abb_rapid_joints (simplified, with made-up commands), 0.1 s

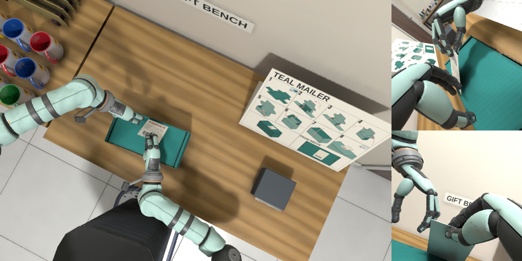R joints 36 31 -62 111 119 69 -88, 500 -4 191, 67 48 -57, 71 -18 68, 0, tips 13 35 104, 17 43 105, 4 44 104. L joints 77 41 -75 68 137 -68 -44, 544 78 171, 0 -2 -100, 5 100 -1, 41, tips 13 -12 104, 18 -66 105, 3 -66 105. Torso joints 298. Base. Camera 478 -181 1090, 10 4 -99, 31 -95 -1
T_ROB_R: MoveAbsJ [36.3,30.9,-61.8,110.8,119.2,68.5,-88.5], v10, fine, tool0;
T_ROB_R: g_MoveTo 0.0;
T_ROB_R: Set_thumb [13.2,34.8,104.2];
T_ROB_R: Set_index [17.0,42.8,105.4];
T_ROB_R: Set_middle [4.0,44.4,104.0];
T_ROB_L: MoveAbsJ [76.8,41.1,-74.8,68.4,137.3,-68.1,-44.4], v10, fine, tool0;
T_ROB_L: g_MoveTo 41.3;
T_ROB_L: Set_thumb [12.7,-12.2,104.0];
T_ROB_L: Set_index [18.0,-66.1,105.3];
T_ROB_L: Set_middle [3.3,-65.9,105.1];
Set_torso [297.5];
Set_base [0.0,0.0,0.0];

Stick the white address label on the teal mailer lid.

T_ROB_R: MoveAbsJ [34.4,30.4,-62.7,110.7,116.0,68.4,-87.6], v80, fine, tool0;
T_ROB_R: Set_thumb [16.4,46.5,99.9];
T_ROB_R: Set_index [16.6,33.9,101.8];
T_ROB_R: Set_middle [4.1,41.2,102.3];
T_ROB_L: MoveAbsJ [76.8,41.1,-74.8,68.4,137.3,-68.1,-44.3], v10, fine, tool0;
T_ROB_L: Set_thumb [12.9,-12.0,104.0];
T_ROB_L: Set_index [17.9,-65.8,105.4];
T_ROB_L: Set_middle [3.3,-65.8,105.2];
Set_base [0.0,0.1,0.0];
